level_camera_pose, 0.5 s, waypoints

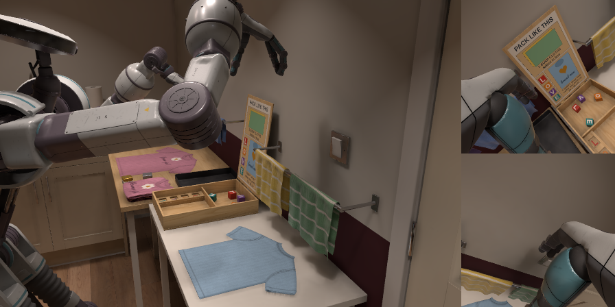R 77 128 1205, 0 100 0, 99 0 13, 119, tips 21 -14 152, 30 130 154, 6 130 155. L -196 346 1655, 0 100 0, -99 0 -13, 119, tips 21 14 152, 30 -130 154, 6 -130 154. Base. Camera 1543, 0 31 95, 100 1 0
R519532551500600500599500513119t500500500i500500500m500500500 L451586664500600500401500487119t500500500i500500500m500500500 B500500500

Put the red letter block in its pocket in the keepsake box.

L453586664500600500401500487119 B491500500
